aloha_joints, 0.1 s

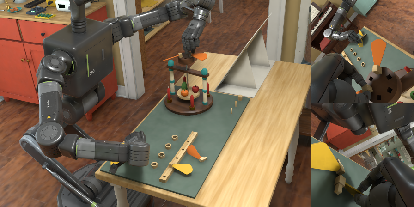R joints 63 52 -60 74 -47 103 53, 424 -249 34, -5 55 -83, -76 52 39, 0, tips 15 40 124, 16 52 126, 6 43 72, -10 41 63, -21 39 57. L joints 106 47 -74 88 126 -89 -55, 472 170 265, 5 -2 -100, 23 97 0, 0, tips 15 -37 124, 16 -59 125, 7 -45 63, -10 -43 56, -22 -42 51. Torso joints 210. Base. Camera 1084 -1247 955, -42 74 -52, 89 45 -8
[1.846, 0.816, -1.293, 1.537, 2.193, -1.556, -0.967, 0.00, 0.015, -0.037, 0.124, 0.016, -0.059, 0.125, 0.007, -0.045, 0.063, -0.010, -0.043, 0.056, -0.022, -0.042, 0.051, 1.091, 0.914, -1.044, 1.298, -0.826, 1.790, 0.926, 0.00, 0.015, 0.040, 0.124, 0.016, 0.052, 0.126, 0.006, 0.043, 0.072, -0.010, 0.041, 0.063, -0.021, 0.039, 0.057, 0.210, 0.000, 0.000, 0.000]

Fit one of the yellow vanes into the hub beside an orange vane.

[1.846, 0.817, -1.294, 1.538, 2.193, -1.555, -0.967, 0.00, 0.016, -0.050, 0.119, 0.018, -0.047, 0.121, 0.007, -0.045, 0.063, -0.011, -0.043, 0.056, -0.021, -0.041, 0.052, 1.091, 0.914, -1.044, 1.298, -0.827, 1.790, 0.925, 0.00, 0.016, 0.053, 0.119, 0.019, 0.038, 0.119, 0.006, 0.043, 0.069, -0.010, 0.041, 0.060, -0.020, 0.039, 0.055, 0.210, 0.000, 0.000, 0.000]
